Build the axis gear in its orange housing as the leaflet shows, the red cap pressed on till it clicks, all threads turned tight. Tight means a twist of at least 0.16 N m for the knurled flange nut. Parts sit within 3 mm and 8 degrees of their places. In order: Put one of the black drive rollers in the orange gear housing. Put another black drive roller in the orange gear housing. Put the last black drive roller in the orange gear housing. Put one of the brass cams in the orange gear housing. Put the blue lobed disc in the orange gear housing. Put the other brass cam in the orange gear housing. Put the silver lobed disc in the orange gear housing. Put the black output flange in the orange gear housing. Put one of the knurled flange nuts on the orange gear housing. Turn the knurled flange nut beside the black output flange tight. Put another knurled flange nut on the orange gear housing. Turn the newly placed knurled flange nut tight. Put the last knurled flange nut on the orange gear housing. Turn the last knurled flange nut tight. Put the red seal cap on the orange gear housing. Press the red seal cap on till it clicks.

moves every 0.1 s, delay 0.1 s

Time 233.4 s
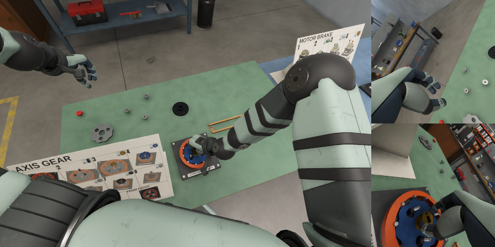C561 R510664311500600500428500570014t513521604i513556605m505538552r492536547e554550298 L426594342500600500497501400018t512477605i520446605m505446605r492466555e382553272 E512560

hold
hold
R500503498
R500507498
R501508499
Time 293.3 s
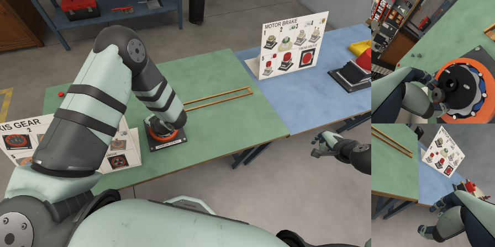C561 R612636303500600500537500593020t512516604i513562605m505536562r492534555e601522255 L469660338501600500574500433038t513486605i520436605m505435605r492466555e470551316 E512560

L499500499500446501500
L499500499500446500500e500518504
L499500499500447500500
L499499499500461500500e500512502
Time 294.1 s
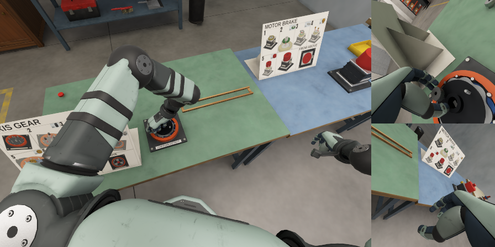C561 R612637303500600500537500593020t512516604i513562605m505536562r492534555e601522255 L469660337500600500592500540038t513486605i520436605m505435605r492466555e471561318 E512560

Lt500496500i500505500m500504500
Lt500495500m500505500
Lt500495500i500506500m500505500
Lt500495500i500506500m500505500
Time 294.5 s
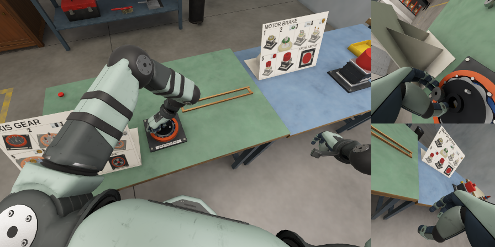C561 R612637303500600500537500593020t512516604i513562605m505536562r492534555e601522255 L469660337500600500592500539031t513483605i520440606m505439605r492466555e471561318 E512560

Lt500495500i500506500m500505500
Lt500500499i500506500m500505500
Lt500498499i500502499m500501499
Lt500494499i499504499m500503499r500500499
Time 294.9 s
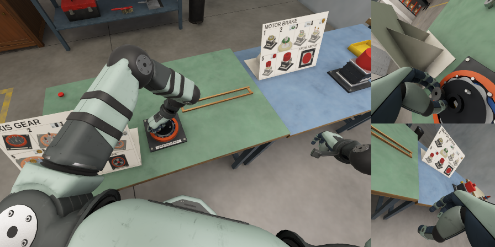C561 R612637303500600500537500593020t512516604i513562605m505536562r492534555e601522255 L469660337500600500592500539023t513480605i520444606m505443606r492466555e471561318 E512560

Lt501486497i499506497m500505497r500500497
Lt502481495i498510497m500509497
hold
Li498510497m500509497r500500498
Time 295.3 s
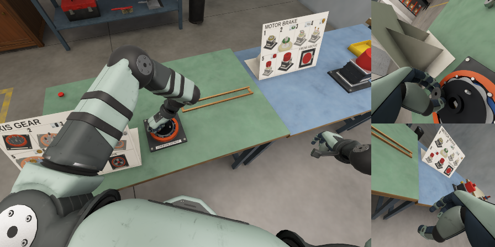C561 R612637303500600500537500593020t512516604i513562605m505536562r492534555e601522255 L469660337500600500592500539017t513475604i520446605m505445605r492466553e471561318 E512560

L498499499501516499500t501491497i499508498m500506498r500500498
L498499498500538499500r500500498
L498499498500552500500t500490497r500500498
L498499497500556500500t499488497m500506498r500500498
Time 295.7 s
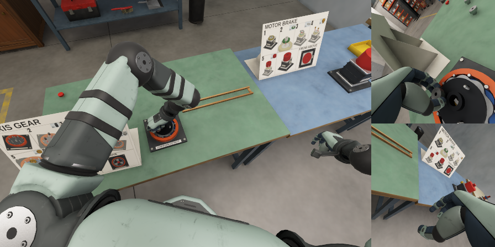C561 R612637303500600500537500593020t512516604i513562605m505536562r492534555e601522255 L469660337501600500599499515017t515476604i520447605m505446605r492466551e472557317 E512560

L498499497500556500500t496486496i499507498m500506498r500499498
L498499497500556500500t494484495i499509498m500506498r500499498
L498499497500541500500t490486495i499509497m500507497
L497499495500519500500i499506498m500508497r500499499
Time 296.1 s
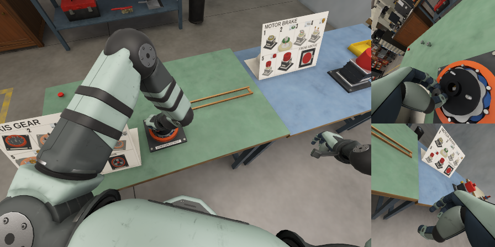C561 R612637303500600500537500593020t512516604i513562605m505536562r492534555e601522255 L469660337500600501580500440012t521472603i520449605m505446605r492465548e474550314 E512560

Lt494486495i498509497m500510497
hold
Lt496487495r500499499
Lt493491497i499506498m500506497r500500501
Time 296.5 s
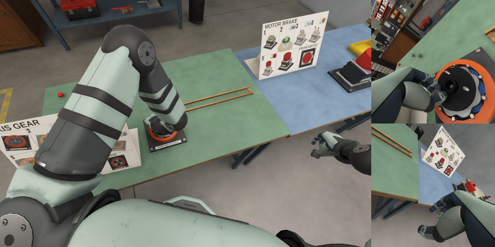C561 R612637302500600500537500593020t512516604i513562605m505536562r492534555e601522254 L469660337500600501569501427008t523469603i519449605m505447605r492464547e474549313 E512560

Lt494502500i500498500m500499499r500501504
Lt492512502i500491500m500493500r500503506
Lt492514502i500489500m500491500r500502506
Lt490515501i500490500m500492500r500501505
L498500500500500500500t494508500m500496500
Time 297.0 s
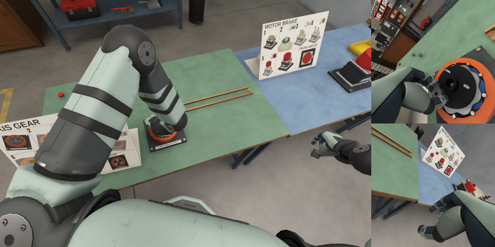C561 R612637302500600500537500593020t512516604i513562605m505536562r492534555e601522255 L469660336500600501568500427023t518478604i519442605m505441605r492466552e474549314 E512560

Lt497502500i500499500
L499500500
L499495499
L499488499t500499500
